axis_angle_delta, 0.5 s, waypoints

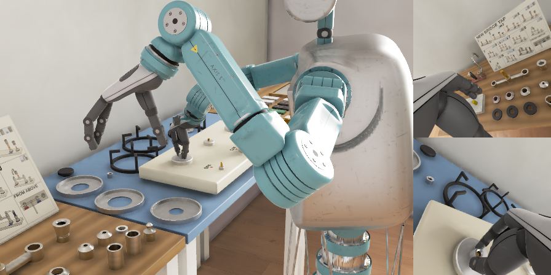R 502 -135 75, 0 0 -100, 74 -68 0, 4, tips 13 32 124, 15 60 125, 6 43 71. L 390 488 342, 0 0 -100, -97 -25 0, 96, tips 15 12 123, 21 -106 124, 4 -106 125. Base. Camera 42 1247 628, 25 -91 -33, -97 -26 -2

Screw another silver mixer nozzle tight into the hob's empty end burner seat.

right position: -0.1 0.0 0.0; rotation: 0.00 0.00 -1.00 8.5; gripper: 0.0; thumb: 0.6 2.2 -0.9; index: 0.5 -2.4 -1.0; middle: 0.0 0.0 -0.6
left position: -0.1 0.0 0.0
base: 0.0 0.0 0.0
